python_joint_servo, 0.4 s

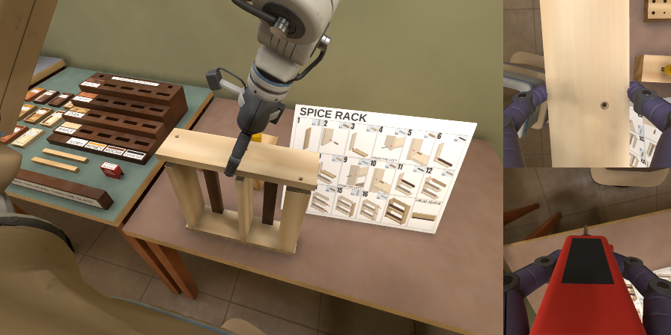R joints 127 39 -104 121 -83 28 80, 330 -263 294, 0 0 -100, 0 100 0, 34, tips 0 -27 145, 0 24 146. L joints 139 4 -133 104 -67 44 8, 351 230 297, -10 31 -94, 96 28 -1, 72, tips 0 46 146, 0 -43 146. Torso joints 530. Base. Camera 88 40 618, 57 35 -74, 52 -86 0
right.servo_j([2.214, 0.686, -1.823, 2.120, -1.456, 0.488, 1.400])
right.gripper.move(0.034)
right.move_thumb(0.000, -0.027, 0.145)
right.move_index(0.000, 0.024, 0.146)
left.servo_j([2.428, 0.074, -2.316, 1.816, -1.164, 0.769, 0.133])
left.gripper.move(0.072)
left.move_thumb(0.000, 0.046, 0.146)
left.move_index(0.000, -0.043, 0.146)
torso.move(0.530)
base.move(0.000, 0.000, 0.000)

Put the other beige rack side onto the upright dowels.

right.servo_j([2.216, 0.686, -1.822, 2.119, -1.458, 0.490, 1.400])
right.gripper.move(0.019)
right.move_thumb(0.000, 0.012, 0.126)
right.move_index(0.000, -0.028, 0.110)
left.servo_j([2.410, 0.081, -2.305, 1.820, -1.173, 0.750, 0.140])
left.gripper.move(0.057)
left.move_thumb(0.000, 0.001, 0.132)
left.move_index(0.000, 0.018, 0.118)
base.move(0.000, 0.000, 0.001)
